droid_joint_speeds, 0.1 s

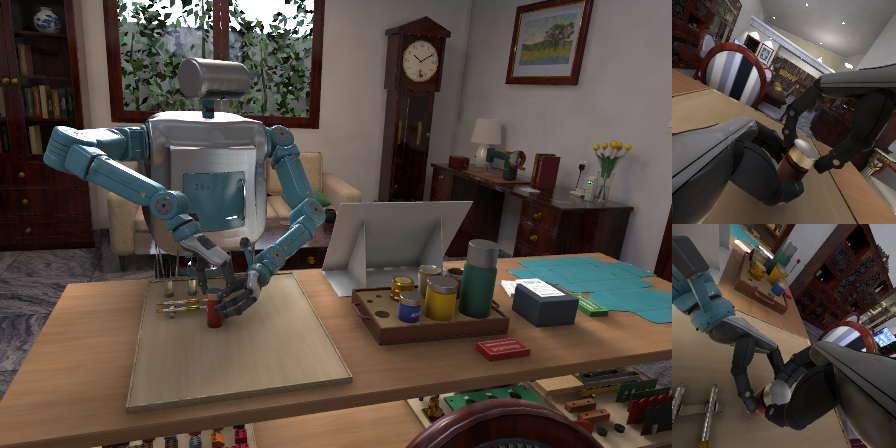R joints 105 36 -116 89 84 -32 19, 586 -137 919, 0 0 -100, 77 64 0, 32, tips 14 23 124, 24 70 125, 6 70 125. L joints 52 8 -69 66 2 -9 122, 587 -130 879, 8 -95 -31, -100 -8 0, 31, tips 16 -24 124, 24 -69 126, 7 -70 125. Torso joints 296. Base. Camera 1592 -426 1391, -82 50 -28, 50 86 6

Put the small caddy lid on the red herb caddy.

[-0.03, -0.14, 0.09, 0.31, -1.30, -0.81, 2.28, 0.82, 0.000, 0.000, 0.000, 0.000, 0.000, 0.000, 0.000, 0.000, 0.000, 0.00, 0.00, 0.00, 0.00, 0.00, 0.00, 0.00, 0.83, 0.000, 0.000, 0.000, 0.000, 0.000, 0.000, 0.000, 0.000, 0.000, 0.000, 0.000, 0.000, 0.00]
